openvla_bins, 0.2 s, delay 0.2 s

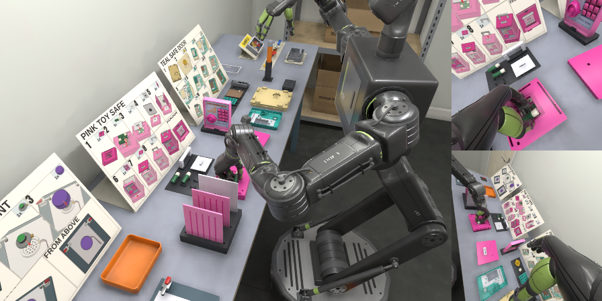R 180 -408 1265, 0 77 64, -94 21 -25, 96, tips 15 -12 123, 21 106 124, 4 106 125, -13 107 122, -28 104 102. L 34 87 1216, 40 68 62, 88 -10 -46, 10, tips 15 -33 124, 23 -58 126, 7 -58 125, -10 -42 58, -22 -41 53. Base. Camera 880, -1 -77 -64

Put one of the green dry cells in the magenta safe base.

128 128 128 128 128 128 255 128 128 128 128 128 128 128 128 128 128 128 128 128 128 128 128 129 128 125 128 129 0 128 128 128 128 128 128 128 128 128 128 128 128 128 128 128 128 128 128
